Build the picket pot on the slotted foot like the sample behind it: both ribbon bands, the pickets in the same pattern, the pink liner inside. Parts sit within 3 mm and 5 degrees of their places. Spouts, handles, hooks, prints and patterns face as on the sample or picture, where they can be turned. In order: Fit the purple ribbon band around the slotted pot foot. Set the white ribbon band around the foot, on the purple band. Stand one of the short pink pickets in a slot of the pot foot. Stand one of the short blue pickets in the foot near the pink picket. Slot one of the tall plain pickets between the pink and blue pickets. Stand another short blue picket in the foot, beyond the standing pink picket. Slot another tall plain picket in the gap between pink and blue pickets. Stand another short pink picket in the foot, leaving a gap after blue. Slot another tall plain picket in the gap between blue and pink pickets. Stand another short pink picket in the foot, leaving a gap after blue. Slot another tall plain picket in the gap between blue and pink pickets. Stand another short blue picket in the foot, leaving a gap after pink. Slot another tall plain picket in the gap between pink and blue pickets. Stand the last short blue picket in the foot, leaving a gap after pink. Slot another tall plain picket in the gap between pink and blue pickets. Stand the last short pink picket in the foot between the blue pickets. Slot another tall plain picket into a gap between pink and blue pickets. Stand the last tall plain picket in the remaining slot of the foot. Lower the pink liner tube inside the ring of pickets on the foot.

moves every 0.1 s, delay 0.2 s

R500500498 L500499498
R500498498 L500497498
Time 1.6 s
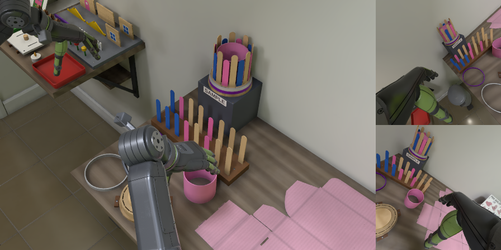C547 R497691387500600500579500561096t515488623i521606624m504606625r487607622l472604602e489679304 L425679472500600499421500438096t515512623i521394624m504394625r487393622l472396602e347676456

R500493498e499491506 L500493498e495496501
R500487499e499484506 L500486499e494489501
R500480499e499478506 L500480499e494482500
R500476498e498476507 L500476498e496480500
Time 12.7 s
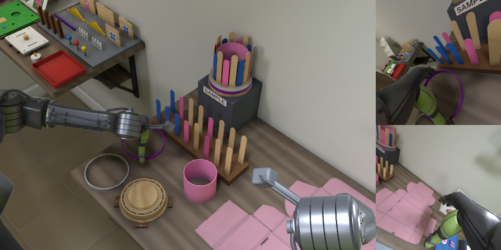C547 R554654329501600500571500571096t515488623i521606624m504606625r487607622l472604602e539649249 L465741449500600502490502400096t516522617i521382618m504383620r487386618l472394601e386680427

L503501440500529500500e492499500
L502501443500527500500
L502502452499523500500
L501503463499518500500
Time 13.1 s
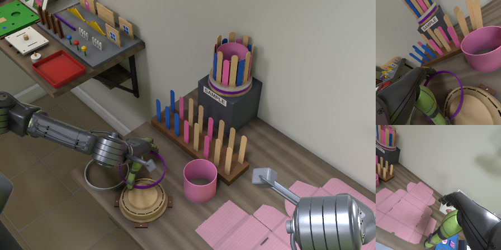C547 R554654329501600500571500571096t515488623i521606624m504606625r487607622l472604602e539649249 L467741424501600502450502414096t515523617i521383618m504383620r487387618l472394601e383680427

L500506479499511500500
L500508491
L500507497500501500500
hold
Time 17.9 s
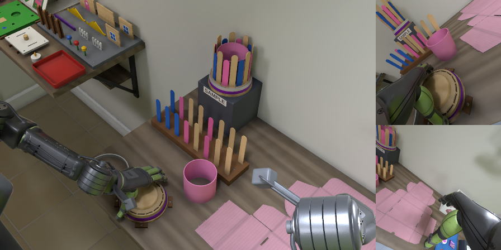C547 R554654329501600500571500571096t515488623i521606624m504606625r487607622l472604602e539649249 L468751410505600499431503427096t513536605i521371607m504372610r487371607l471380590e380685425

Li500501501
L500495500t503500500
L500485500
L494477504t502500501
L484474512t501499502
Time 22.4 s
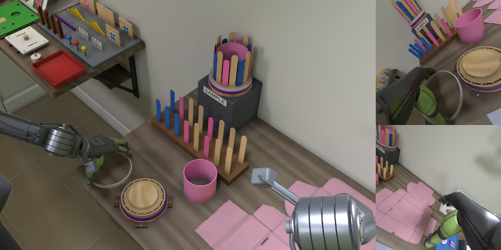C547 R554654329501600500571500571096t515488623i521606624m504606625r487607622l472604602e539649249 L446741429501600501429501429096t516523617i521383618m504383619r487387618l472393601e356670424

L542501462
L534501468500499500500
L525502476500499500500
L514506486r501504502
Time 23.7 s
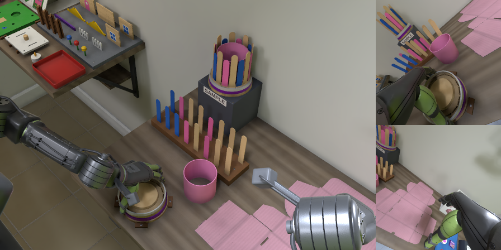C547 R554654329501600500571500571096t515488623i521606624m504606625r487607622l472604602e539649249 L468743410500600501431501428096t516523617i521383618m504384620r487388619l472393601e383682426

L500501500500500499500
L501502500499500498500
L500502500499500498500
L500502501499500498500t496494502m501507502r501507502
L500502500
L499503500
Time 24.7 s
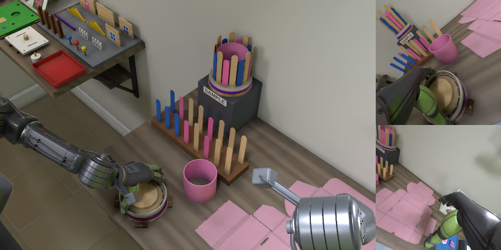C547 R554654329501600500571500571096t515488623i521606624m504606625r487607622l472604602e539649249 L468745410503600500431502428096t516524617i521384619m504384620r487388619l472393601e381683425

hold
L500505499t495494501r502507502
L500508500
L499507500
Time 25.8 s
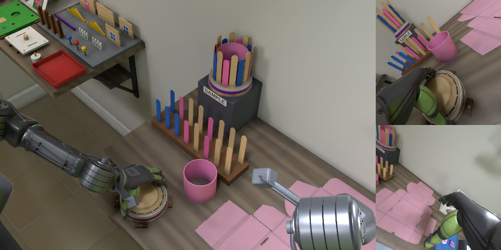C547 R554654329501600500571500571096t515488623i521606624m504606625r487607622l472604602e539649249 L468748410503600500431502428096t516524617i522382618m504382619r488387618l472393601e381684425

Lt498510489i499489490m500490491r500485488l499487489
Lt499506494i499493494m500493494r500489491l499491491
Li500498499m500498498l499495495
Li500501501r500500499
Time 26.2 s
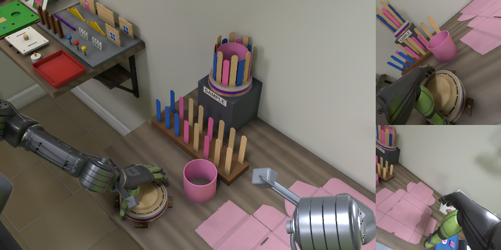C547 R554654329501600500571500571096t515488623i521606624m504606625r487607622l472604602e539649249 L468748410503600500431502428096t515534609i521372609m504373611r488373608l471380589e381685425

hold
hold
hold
L499496499e502495502
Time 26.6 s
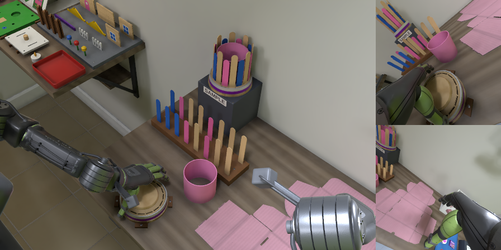C547 R554654329501600500571500571096t515488623i521606624m504606625r487607622l472604602e539649249 L468748410503600500431502428096t515534608i521372609m504372610r488372606l470377586e381685425

L499488499
L500477500
L500465501
L502456502500500501500
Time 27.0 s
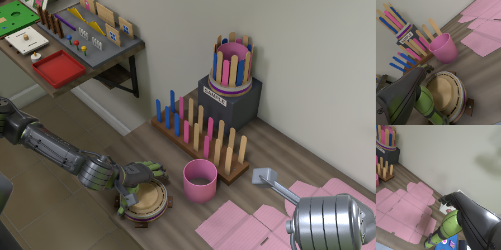C547 R554654329501600500571500571096t515488623i521606624m504606625r487607622l472604602e539649249 L469743410504600500431502428096t515534608i521372609m504372610r488372606l470377586e381682426

L504452504500500502500e507476508
L505452505501501502500e508474508
L506455505501501502500
L505464505500501502500
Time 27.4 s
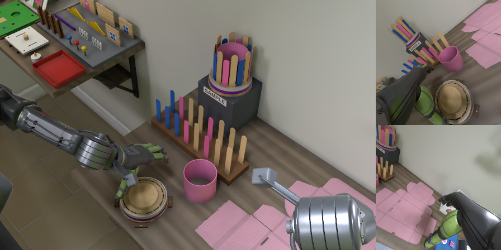C547 R554654329501600500571500571096t515488623i521606624m504606625r487607622l472604602e539649249 L470723412502600500431501428096t515534608i521372609m504372610r488372606l470377586e383672429

L504474504
L501485502
L500494500
hold
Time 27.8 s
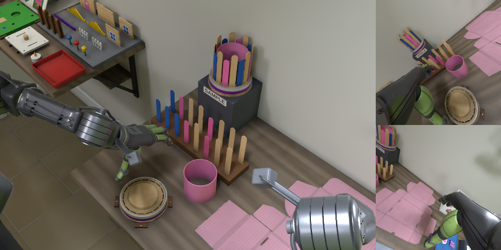C547 R554654329501600500571500571096t515488623i521606624m504606625r487607622l472604602e539649249 L472711414500600500430500428096t515534608i521372609m504372610r488372606l470377586e385667430

hold
hold
hold
L499502500
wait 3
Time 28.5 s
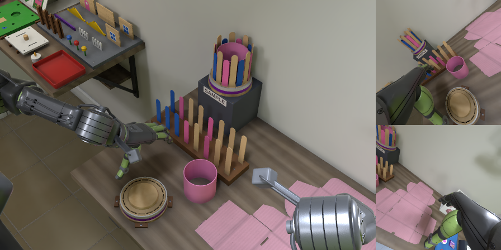C547 R554654329501600500571500571096t515488623i521606624m504606625r487607622l472604602e539649249 L472710414500600500430500429096t515534608i521372609m504372610r488372606l470377586e386667430

Li500501501m500501500
Lt500496504i498506505m499519506r500509505l500501501
Lt503489509i496514510m500557499r499542509l501518514
Lt498482512i495519512m501573479r501579486l505559516
Lt500483511i496516510m503560459r502573463l508579489
Lt502489506r502542456l507561459
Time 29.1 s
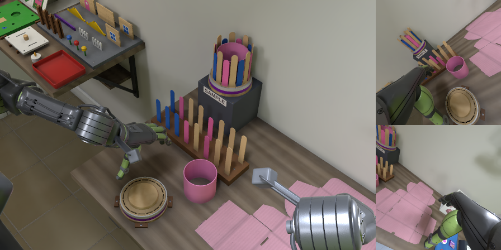C547 R554654329501600500571500571096t515488623i521606624m504606625r487607622l472604602e539649249 L472711414500600500430500428096t516527615i518381616m504412615r487400615l471388596e386667430

hold
Lt500498501m500502495r501502491l501504482
Lt498499500l501500495
Lr500500498
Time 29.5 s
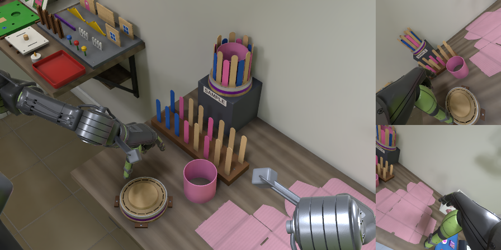C547 R554654329501600500571500571096t515488623i521606624m504606625r487607622l472604602e539649249 L472711414500600500430500428073t518513623i515394623m506456575r489459571l478461563e385667430

Lr500500498l500499497
Lr500500498
Lr500500498l500500499
Lr500500498
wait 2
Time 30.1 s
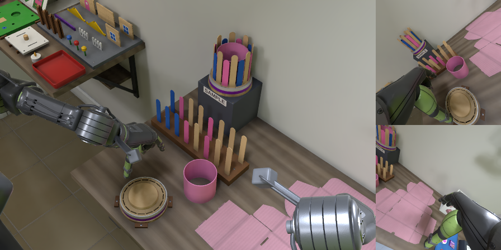C547 R554654329501600500571500571096t515488623i521606624m504606625r487607622l472604602e539649249 L472711414500600500430500428072t515512623i515394624m506456575r490460566l478461559e385667430

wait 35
L503501506t500487502i500512502
L507501513501499499500t500482502i500518502
L510500520i500516501
L513501525501499499500t500489500i500512500
L516501531502498498500t500489500i500512500
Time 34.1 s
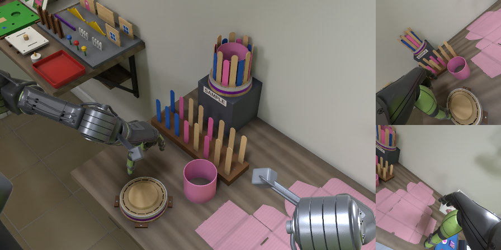C547 R554654329501600500571500571096t515488623i521606624m504606625r487607622l472604602e539649249 L474711418501600501431501428051t515499625i515409626m506456575r490460566l478461559e386667430

L518501534502498498500t500487500i500512500e506496501
L519500537502498498500t500489500i500512500
L520500538502498498500t500491500i500512500
L521501538502498498500t500491500i500512500
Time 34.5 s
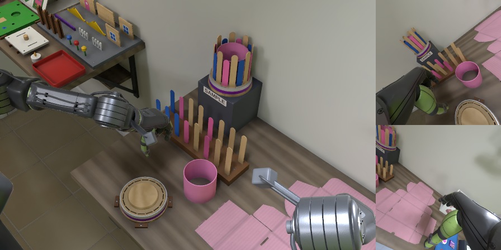C547 R554654329501600500571500571096t515488623i521606624m504606625r487607622l472604602e539649249 L481711432502600503432504426030t515485625i515423626m506456575r490460566l478461559e389666431

L520501538503498498500t500491500i500506500
L519502537503498498500t500497500
L518504534502498498500t500495498i500507498m500500499r500500499
L516507530502498498500t500496500i500502500m500501500e516501497
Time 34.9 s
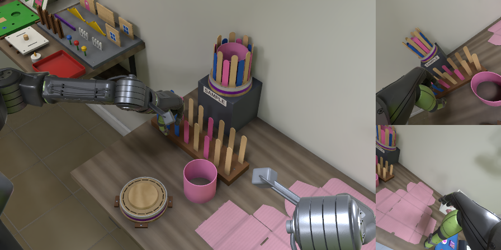C547 R554654329501600500571500571096t515488623i521606624m504606625r487607622l472604602e539649249 L490711449504600506435507425013t515474625i516435626m506456575r490460566l478461559e396667430

L513509525502498498500t500494499i500505499m500500499e514501497
L508512515t500490497i501509497m500500497r500500497l501499498e510502498
L502515504t500498500i500502500m500499500r500500501l501500500e503507498
L499511500t499502501i499496501m500500501r500500501l500500501e501505499
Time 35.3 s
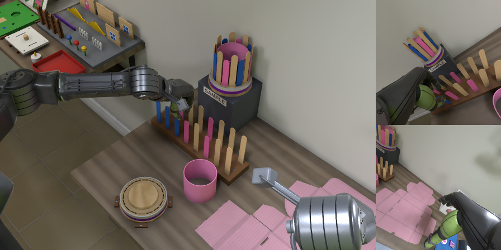C547 R554654329501600500571500571096t515488623i521606624m504606625r487607622l472604602e539649249 L497714461506599508437510423006t516469624i516439625m506457574r490460566l478461559e402667429

L499506499i499493502
hold
Lt500501500
hold
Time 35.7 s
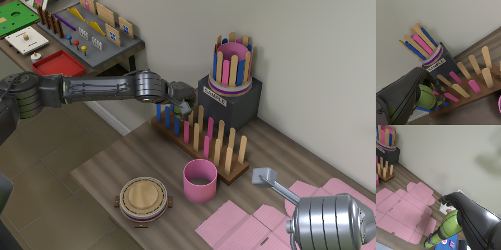C547 R554654329501600500571500571096t515488623i521606624m504606625r487607622l472604602e539649249 L497718462506599508437510423006t515468624i515439625m506456574r490460566l479461560e402669429

hold
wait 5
L499507498t500495500i500504500
L500515498
L500519498i500505500
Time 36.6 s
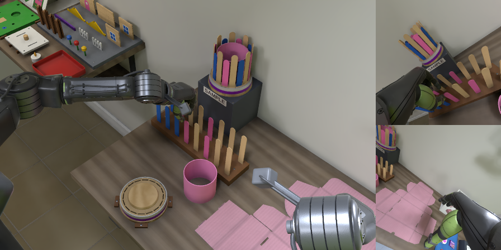C547 R554654329501600500571500571096t515488623i521606624m504606625r487607622l472604602e539649249 L497719461506599508437511423006t515468624i516438625m506456574r490460566l478461560e402669428

L499517499t500496500i500505500
L499511499t500496500i500505500
Lt500496500i501505500
L499501500t500496500i501505500
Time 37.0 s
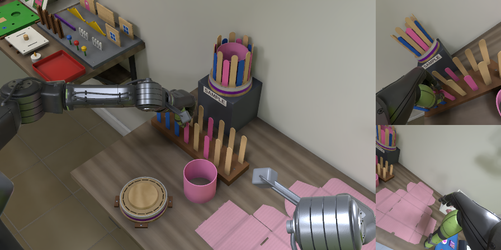C547 R554654329501600500571500571096t515488623i521606624m504606625r487607622l472604602e539649249 L497726461506599508437510423000t515463624i516444626m506456574r490460566l478461560e402672428

L499501500t500496500
Lt500498499i500503499
Lt501494498i501508497m500500498r500500498l501500498
Lt501490496i501510496m500500497r500500497
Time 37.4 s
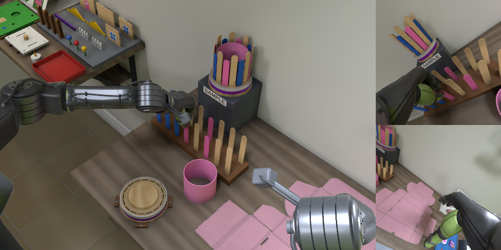C547 R554654329501600500571500571096t515488623i521606624m504606625r487607622l472604602e539649249 L497726461506599508437511423000t515461625i517447626m506456574r490460566l478461560e403673428

Li501507497m500500497l501500497
Li501505497m500500497r500500497l501500497
Lt502489496m500500497r500500497
L499499500m500500497r500500497l500500498
L499491500m500500497r500500497l500500498
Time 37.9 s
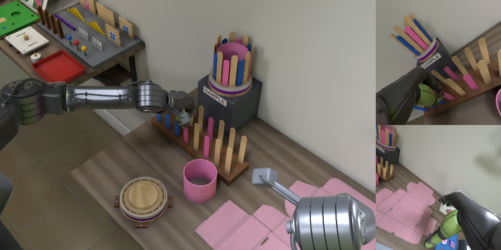C547 R554654329501600500571500571096t515488623i521606624m504606625r487607622l472604602e539649249 L497726461506599508437511423000t515462625i517450625m506456571r490460563l479461557e403673428

L499483499500502500500
L495480492500510500500m500500497r500499497l500499498
L490482485500520500500
L486488479500531499500i501505498m500500497r500499498l500499498
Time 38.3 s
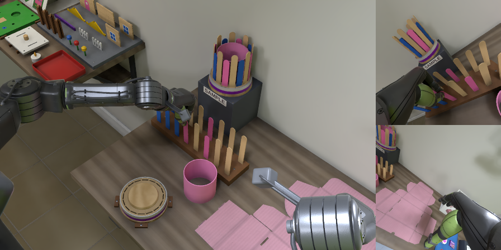C547 R554654329501600500571500571096t515488623i521606624m504606625r487607622l472604602e539649249 L497721460506599508435510425000t515462624i517450625m506456567r490460559l479461554e400670429

L483495474500539499500e467491505
L481499471500542500500
L482499471500541499500m500499499r500499499l500499499
L483499471500541499500
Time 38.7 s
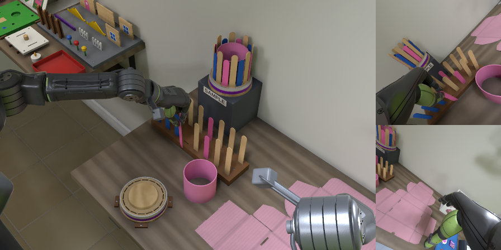C547 R554654329501600500571500571096t515488623i521606624m504606625r487607622l472604602e539649249 L491717451510599505408511463000t515462624i517450625m506456563r490459557l478459552e387667430

L483499472499541500500
L482499471499542500500i501504498r499499499
L482499470499543499500
L482499470499543500500
